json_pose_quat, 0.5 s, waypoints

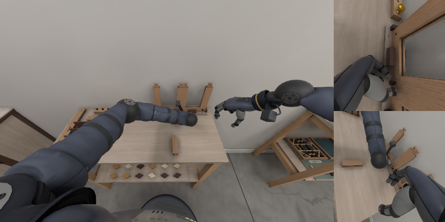R 480 -171 231, 0 0 -100, 54 84 0, 56, tips 15 11 125, 23 82 126, 6 82 125, -10 40 66, -22 39 59. L 669 49 40, 92 -8 -38, 19 -77 61, 10, tips 15 -29 124, 15 -65 125, 7 -43 69, -10 -40 62, -22 -39 56. Base. Head 12 47. Camera 128 16 617, 67 14 -73, 21 -98 0
{"right": {"position": [0.480, -0.171, 0.231], "rotation": [0.000, 0.279, 0.960, 0.000], "gripper": 0.056, "thumb": [0.015, 0.011, 0.125], "index": [0.023, 0.082, 0.126], "middle": [0.006, 0.082, 0.125], "ring": [-0.010, 0.040, 0.066], "little": [-0.022, 0.039, 0.059]}, "left": {"position": [0.669, 0.049, 0.040], "rotation": [0.216, 0.790, 0.259, 0.512], "gripper": 0.010, "thumb": [0.015, -0.029, 0.124], "index": [0.015, -0.065, 0.125], "middle": [0.007, -0.043, 0.069], "ring": [-0.010, -0.040, 0.062], "little": [-0.022, -0.039, 0.056]}, "base": [0.000, 0.000, 0.000], "head": [0.209, 0.821]}

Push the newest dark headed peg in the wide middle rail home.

{"right": {"position": [0.480, -0.171, 0.232], "rotation": [0.003, 0.281, 0.960, 0.001], "middle": [0.006, 0.083, 0.125], "little": [-0.021, 0.039, 0.059]}, "left": {"position": [0.656, 0.044, 0.040], "rotation": [0.218, 0.791, 0.255, 0.511], "thumb": [0.016, -0.029, 0.124], "middle": [0.006, -0.044, 0.074], "ring": [-0.010, -0.040, 0.065], "little": [-0.021, -0.039, 0.060]}, "base": [0.000, 0.000, -0.001], "head": [0.211, 0.820]}
